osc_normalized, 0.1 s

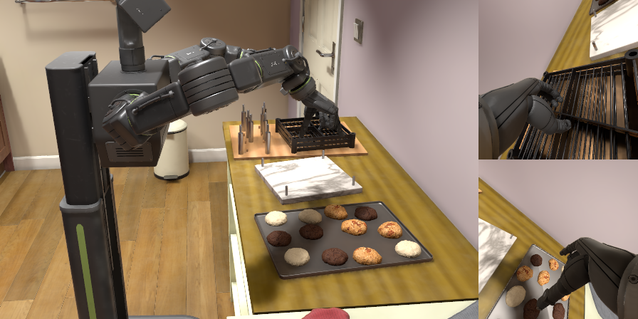R 530 -149 1097, 0 0 -100, 100 0 0, 60, tips 13 -11 103, 13 88 104, 5 37 62, -9 34 56, -18 33 50. L 596 392 923, 1 -1 -100, -83 56 -1, 33, tips 12 -16 105, 20 -62 105, 5 -62 105, -8 -34 56, -18 -33 50. Camera 319 -1362 1551, 0 92 -39, 100 -1 -1

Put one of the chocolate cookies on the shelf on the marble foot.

[0.032, 0.001, -0.044, 0.000, 0.000, 0.028, -0.20, 0.000, 0.025, -0.006, 0.000, -0.031, -0.037, 0.000, 0.000, 0.000, 0.000, 0.000, 0.000, 0.000, 0.000, 0.000, -0.001, 0.001, 0.006, 0.000, 0.000, 0.000, 0.46, 0.000, 0.000, 0.000, 0.000, 0.000, 0.000, 0.000, 0.000, 0.000, 0.000, 0.000, 0.000, 0.000, 0.000, 0.000]
